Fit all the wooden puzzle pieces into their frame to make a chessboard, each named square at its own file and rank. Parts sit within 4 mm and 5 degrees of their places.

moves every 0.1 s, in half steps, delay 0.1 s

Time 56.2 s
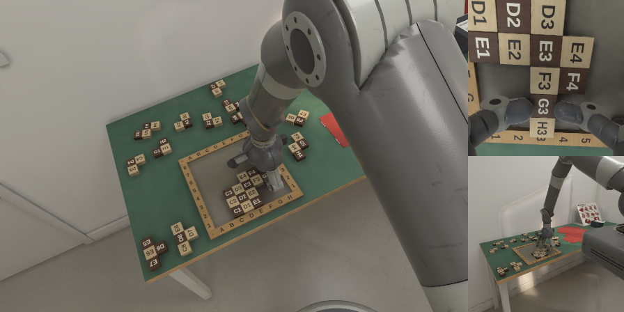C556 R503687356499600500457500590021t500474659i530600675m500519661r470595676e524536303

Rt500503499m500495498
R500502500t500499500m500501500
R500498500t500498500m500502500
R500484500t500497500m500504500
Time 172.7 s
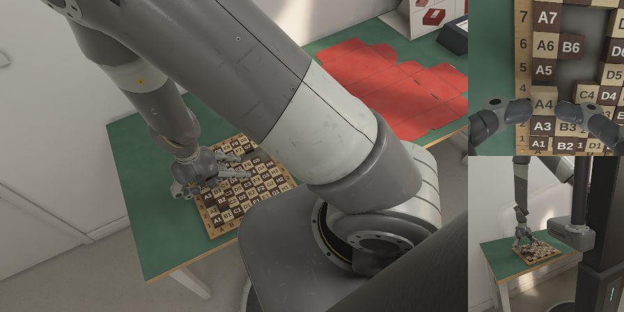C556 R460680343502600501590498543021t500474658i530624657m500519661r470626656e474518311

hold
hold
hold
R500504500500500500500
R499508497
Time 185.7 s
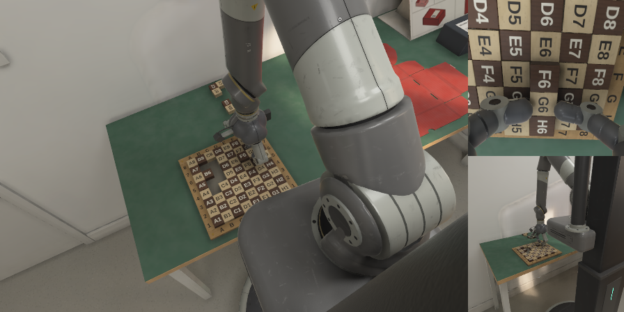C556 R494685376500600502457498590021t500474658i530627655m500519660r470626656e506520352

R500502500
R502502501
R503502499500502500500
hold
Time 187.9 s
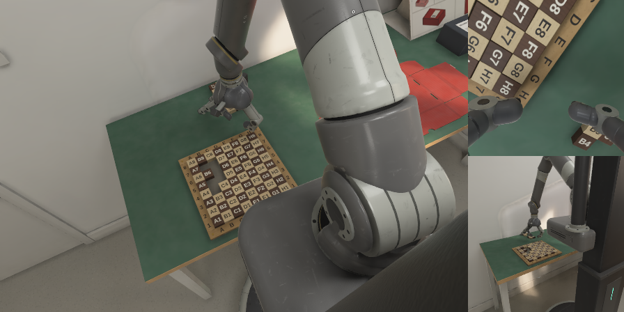C556 R482678402499600501414498551047t500464658i530625657m500534660r470625656e512524358

R465502582502448501500
R464502584502446501500
R463504583502446501500
R463504583502448501500
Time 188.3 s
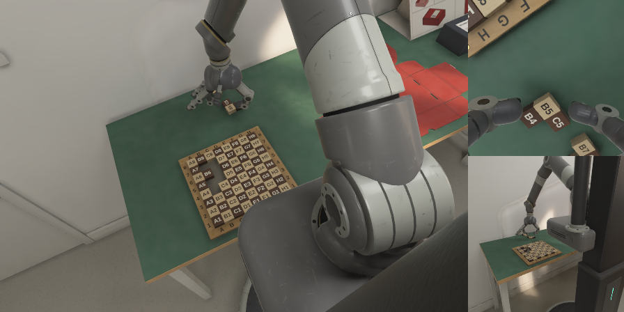C556 R474679421498600500401498512047t500464658i530625657m500534660r470625656e515534368

R464504581501448503500
R465508580501448503500
R468516575502452501500
R470520564502458501500
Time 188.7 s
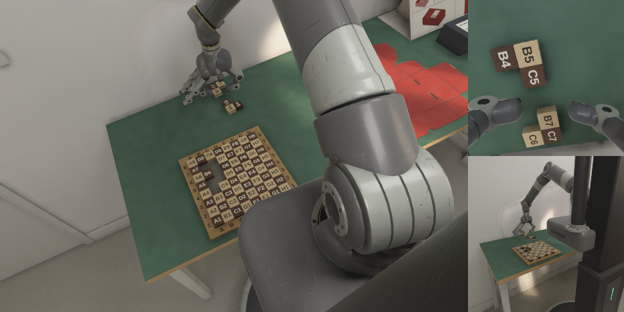C556 R466680439497600498404497471047t500464658i530625657m500534660r470625656e515549376

R477520547502468501500
R488514530503480499500
R494506513
hold
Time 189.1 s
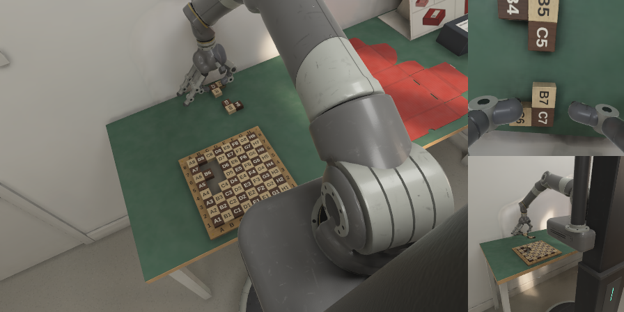C556 R462684448498600498413497452047t500464658i530625657m500534660r470625656e512563380

hold
R501512503t500502500m500496499
R501522506502502501500t500504500m500495499
R501524503m500495500
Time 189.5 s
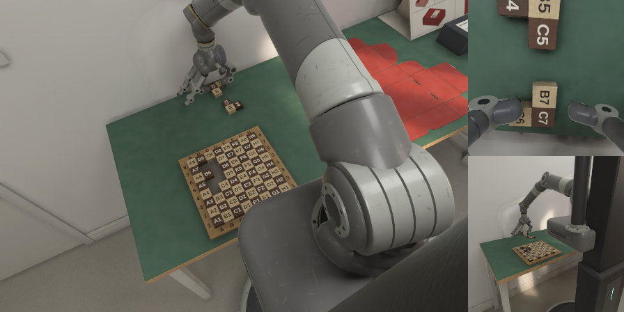C556 R461686448498600499412498452045t500464658i530625657m500532660r470625656e511564380

R500518500t500504500m500495500
R500510500t500506500m500495500
Rm500495500
R500500500t500504500m500495500
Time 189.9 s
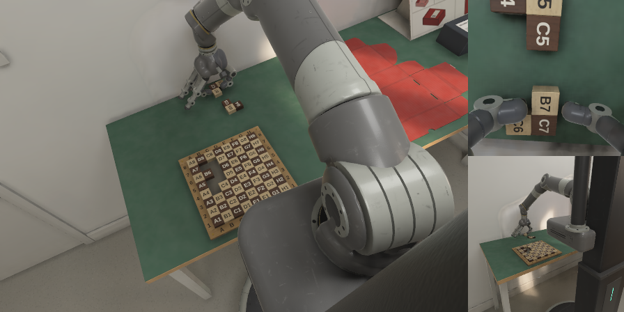C556 R461689449498600499412497453033t500470658i530625657m500526660r470625656e511567381

Rt500503500m500495500
Rt500503500m500495500
Rt500503500m500495500
Rt500504500m500495500
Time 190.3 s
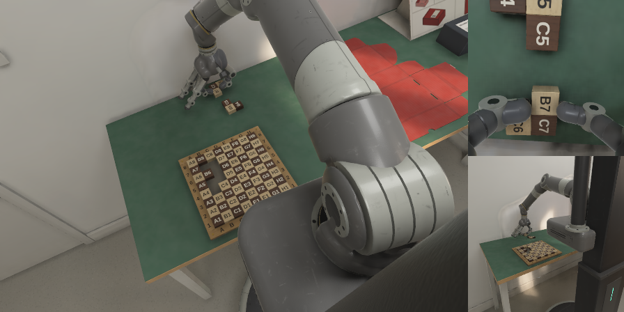C556 R461689449497600499412497453024t500473658i530625657m500520660r470625656e511567381

Rt500504500m500495500
Rt500501499m500498499r500499501
R500500500t500503497i500497503m500494496r500497503
R500492500t500505496i500493506m500490494r500493506
R500478500t500506496i500491508m500489494r500491508
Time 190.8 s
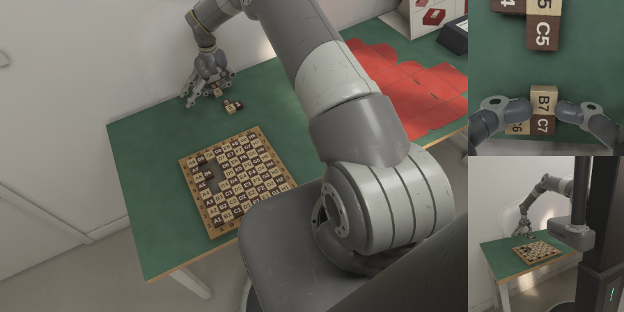C556 R461689449497600499412497453022t500474658i530625657m500519660r470624657e511567381

R500466500t500508497i500492506m500488495r500492507
R501460496499502502500i500492506r500492506
R499462476499514502500i500492506r500492506
R497464453500528500500i500492505
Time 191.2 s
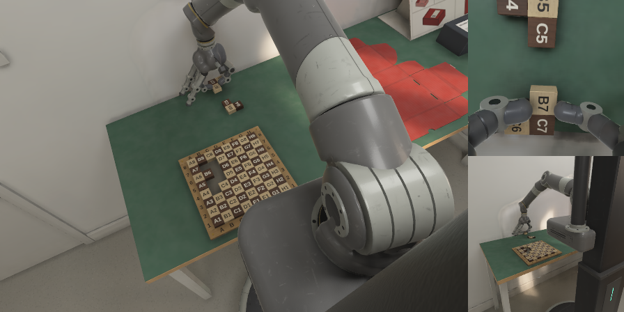C556 R461683448497600499412497453021t500474658i530614666m500518660r470614666e512562380

R495474437498534499500i500493505r500498501
R495484437498534499500
R497494438498534499500i500496502
R497498438498536499500i500501499r500497502
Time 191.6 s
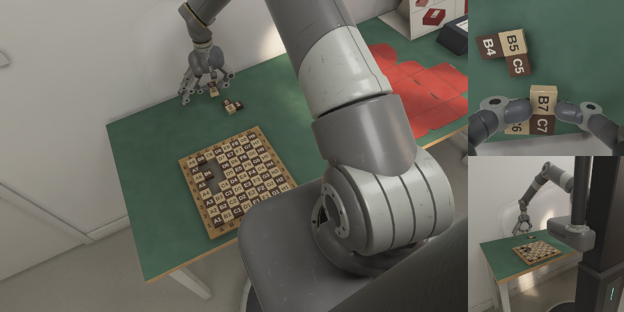C556 R461677436497600500403497476021t500474659i530607671m500518661r470607670e512548375

R495498437498536499500i500502499r500495503
R495498437500534500500i500498501
R497500438500534500500i500497502r500498501
R497500438498534499500i500499501r500498501
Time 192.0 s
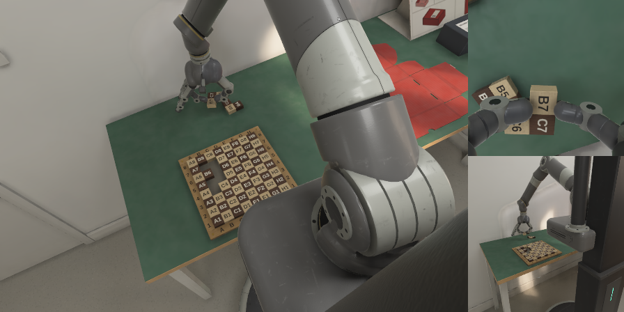C556 R460677422497600501400497504021t500474659i530606671m500518661r470604673e509539368

R497500438498534499500i500499500
R495500437498534499500i500501499r500498501
R497498438498534499500
R495498437500534500500i500498501r500498501
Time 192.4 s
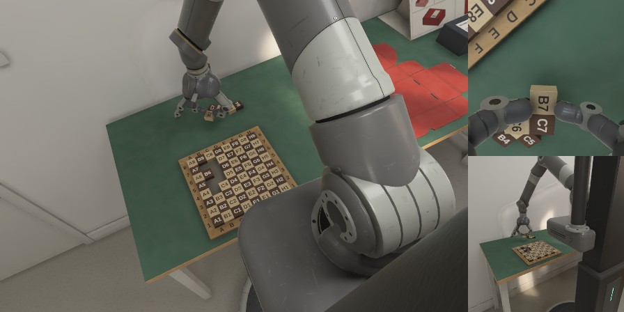C556 R460677410498600501404497527021t500474659i530603673m500518661r470602673e505532362

R495500437500534500500
R497500438498534499500
R497498438498534499500i500497501m500488494r500498500
R497500438500536500500
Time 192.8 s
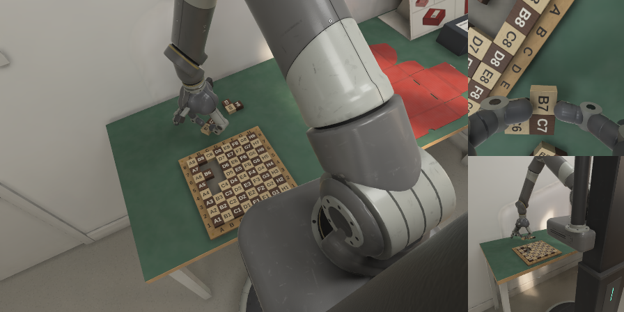C556 R458677394498600501416498555021t500474659i530602673m500518661r470600674e499526354

R495502437500534500500i500497501r500498501
R495504437500534500500i500496502r500496502
R497510438500534500500
R496514440498534499500
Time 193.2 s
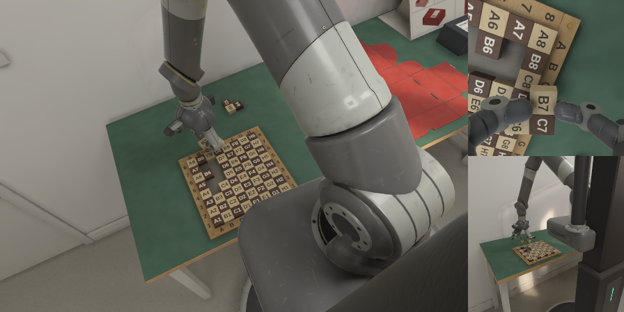C556 R458677380498600502435497576021t500474659i530598675m500518661r470598675e494522345

R496514447500530500500
R497514457500524500500
R499510473500514500500
R499504487500506500500
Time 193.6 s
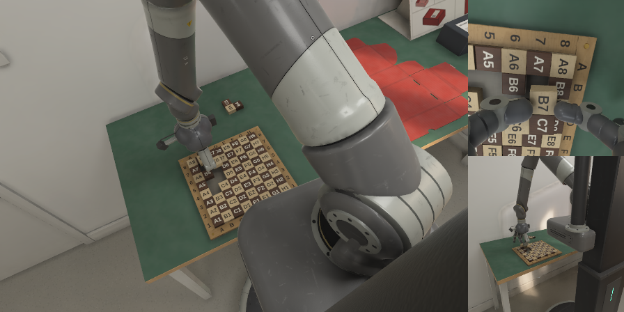C556 R457680369499600502454497589021t500474659i530596676m500518661r470595676e487521339

R501502496
R501500498
hold
hold
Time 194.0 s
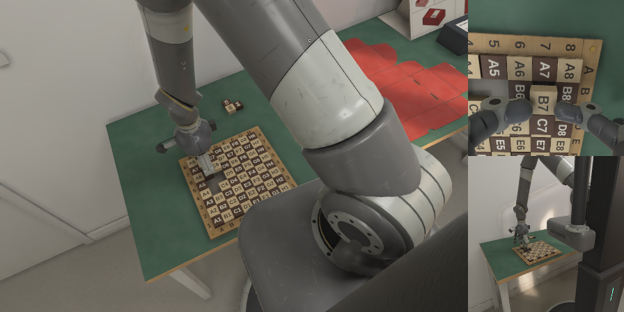C556 R457681367499600502457497590021t500474659i530596676m500518661r470595676e486521338

R500500500
R498504499502502494500
R498510499503502488500
R496512499504500486500
R496512499506500487500
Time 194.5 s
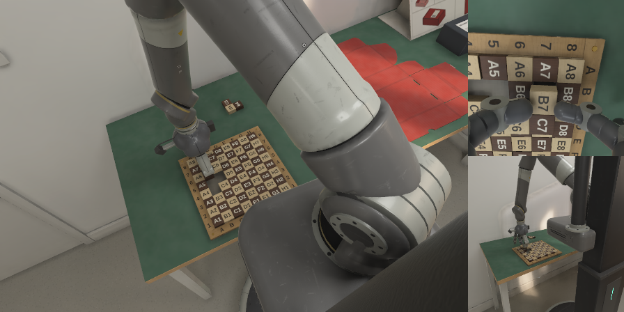C556 R457682367503600503458498591021t500474659i530596676m500518661r470595676e482523335

R497510501505500489500
R498508499503500492500
R498504499502500497500
R498500499501500503500
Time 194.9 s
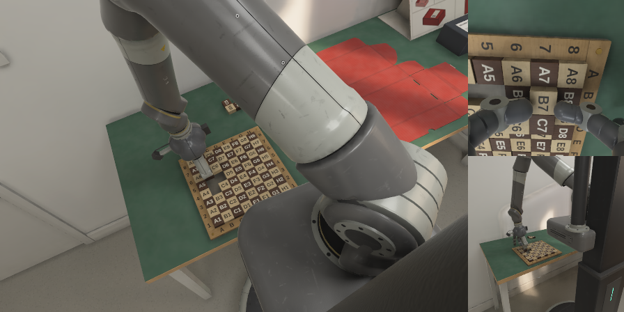C556 R456684367511599506458499591021t500474659i530596676m500518661r470595676e475526330

R500500500496500509500
R502500501493500514500
R502498501493500514500
R502500501495500511500
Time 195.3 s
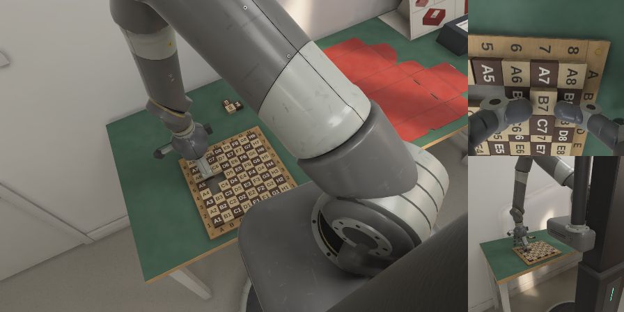C556 R457685367506600504458499591021t500474659i530596676m500518661r470595676e479525335

R502504501
R500506500
R500508500
hold
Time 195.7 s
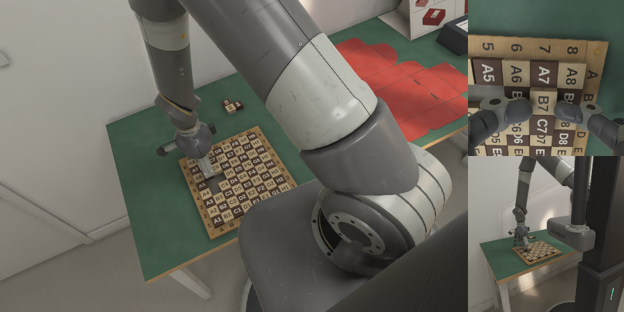C556 R457685367501600502458499591021t500474659i530596676m500518661r470595676e483525339

R501504498
hold
hold
hold
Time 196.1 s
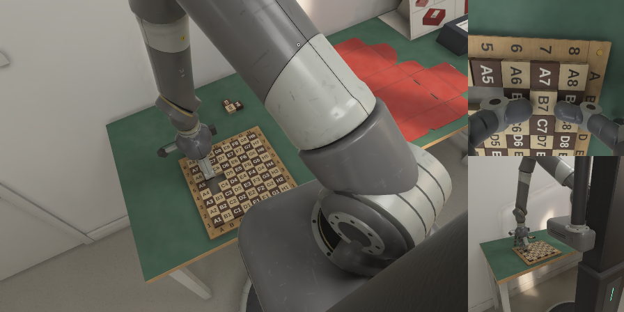C556 R457686367501600502458499591021t500474659i530596676m500518661r470595676e483525339

R502500501t500504498i500499500m500493497
R502502501t500501500i500499500m500499500
Rt500499500i500501500m500501500
R500498500t500497500i500501500m500503500
R500482500t500495500m500505500
R502468504t500491500i500510494m500511500r500511494
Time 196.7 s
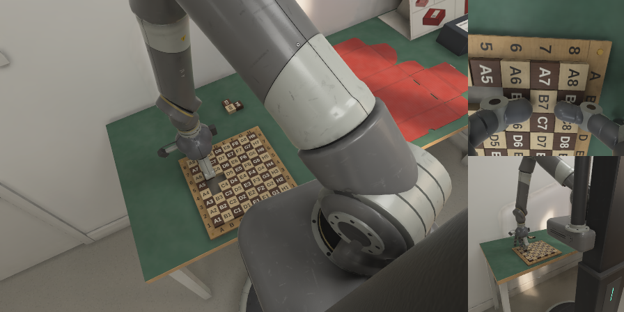C556 R457686367501600502458499591023t500473659i530596676m500519661r470595676e483526339

R510466525t500490500i500516490m500514500r500517491
R521472552t500494499i500517490m500511499r500520488
R534484584499498502500i500518487r500516489
R543490607499496502500i500513491r500513490
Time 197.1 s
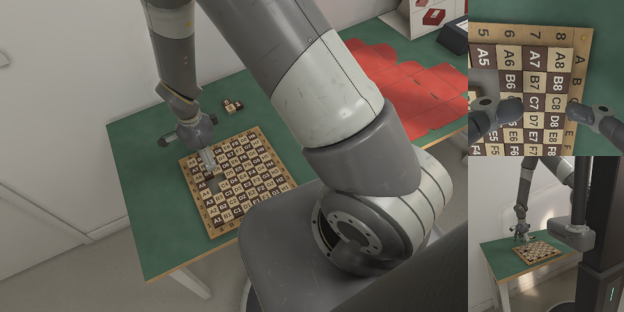C556 R458680371501600502458498591042t500465659i530607670m500531661r470607670e488521340

R547498614i500509492r500509492
R546504616502498501500i500505496r500506495
R546506616502496501500
R547508614
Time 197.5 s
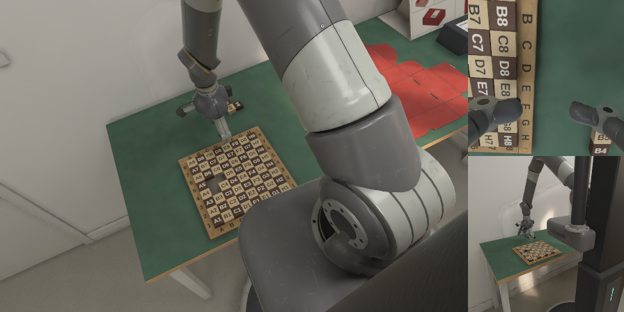C556 R469679398500600502456498590048t500464658i530623658m500534660r470623658e499526353

R546512609502498501500
R539518597
R529520576502498501500
R520518554
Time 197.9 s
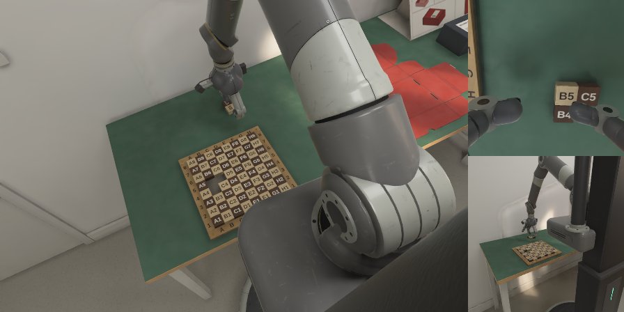C556 R479682422499600502454498589048t500463658i530624657m500534660r470624657e507535365

R510510528
R503502507
hold
hold
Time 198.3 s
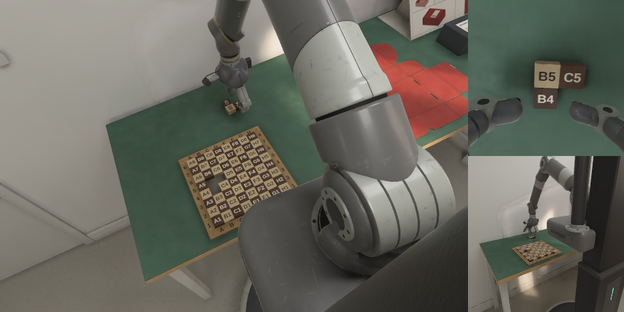C556 R481684429499600502453498588048t500463658i530624657m500534660r470624657e509540369

R499512502t500503500m500496500
R498524503t500504500m500495500
R499524502502500501500m500495500
R499516502t500506500m500495500
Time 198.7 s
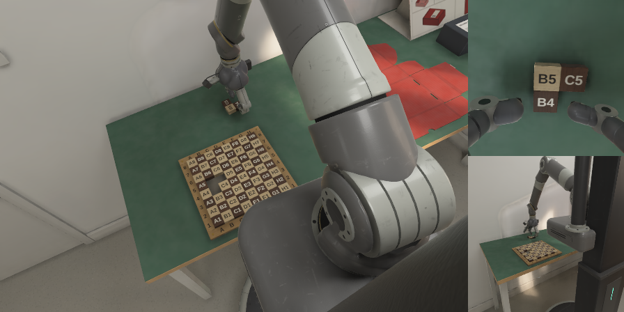C556 R481687429499600502453498588043t500465658i530624657m500532660r470624657e508542370

R501510498t500506500m500495500
Rm500495500
Rt500503500m500495500
Rt500503500m500495500
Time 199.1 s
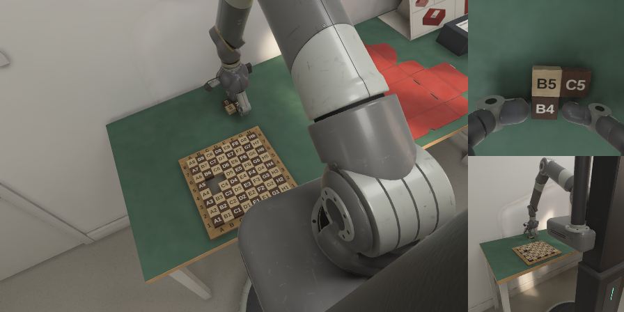C556 R481689430499600503453497588032t500471658i530624657m500526660r470624657e508544371

Rt500503500m500495500
Rt500503500m500495500
Rt500504500m500495500
Rt500504500m500495500
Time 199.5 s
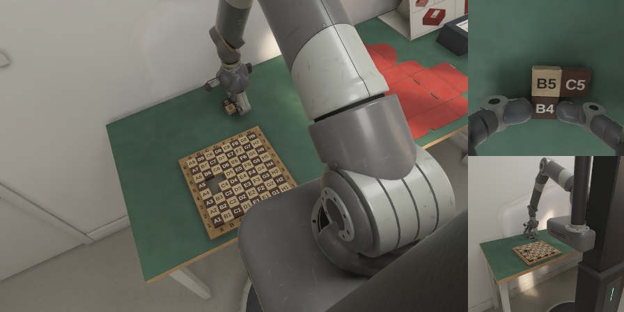C556 R481689430498600503453497588023t500474658i530624657m500520660r470624657e508543371

Rt500501499m500498499
Rt500503497i500496503m500494496r500496504
Rt500505496i500493506m500490494r500493506
Rt500506496i500493506m500489494r500493506
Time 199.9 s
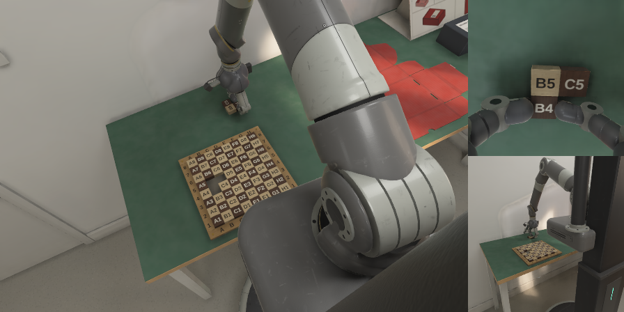C556 R481689430498600503453497588022t500474658i530623658m500519660r470624658e508543371

Rt500506497i500505495m500490495r500502498
Ri500505496
hold
Ri500504497r500505496
